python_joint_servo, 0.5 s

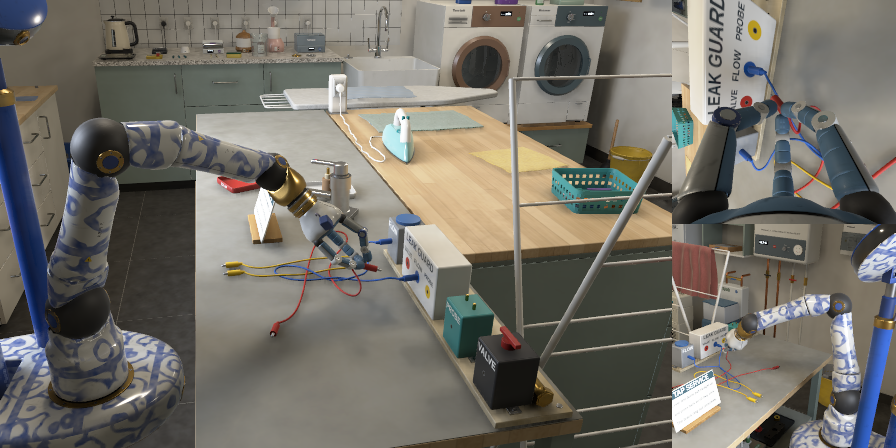R joints 43 15 67 109 -67 46 -99, 600 37 81, 67 -26 -69, -65 25 -72, 7, tips 0 -18 147, 7 0 147, -9 3 148. Torso joints 333. Base. Camera 390 -1007 634, 14 90 -41, 99 -15 2
arm.servo_j([0.750, 0.268, 1.174, 1.895, -1.161, 0.801, -1.727])
arm.gripper.move(0.007)
arm.move_thumb(0.000, -0.018, 0.147)
arm.move_index(0.007, 0.000, 0.147)
arm.move_middle(-0.009, 0.003, 0.148)
torso.move(0.333)
base.move(0.000, 0.000, 0.000)

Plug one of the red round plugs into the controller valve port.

arm.servo_j([0.904, 0.467, 1.281, 1.858, -1.202, 0.535, -2.152])
arm.gripper.move(0.000)
arm.move_index(-0.003, 0.000, 0.142)
arm.move_middle(0.003, 0.000, 0.142)
